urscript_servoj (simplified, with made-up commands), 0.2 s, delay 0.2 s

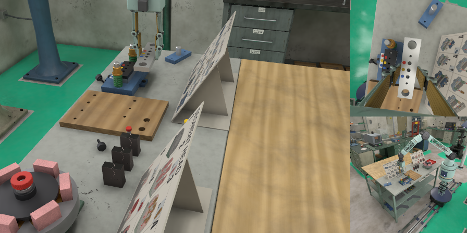R joints 32 52 82 0 45 -36, 802 -484 989, 1 -1 -100, 7 -100 1, 55. Torso joints 225. Base. Camera -358 -855 1515, 81 18 -56, 23 -97 2
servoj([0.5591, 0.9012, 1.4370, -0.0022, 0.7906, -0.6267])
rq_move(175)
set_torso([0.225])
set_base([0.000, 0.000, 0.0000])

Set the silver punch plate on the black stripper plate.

servoj([0.5033, 0.8231, 1.5219, -0.0029, 0.7943, -0.5301])
rq_move(191)
set_base([0.000, 0.000, -0.0002])
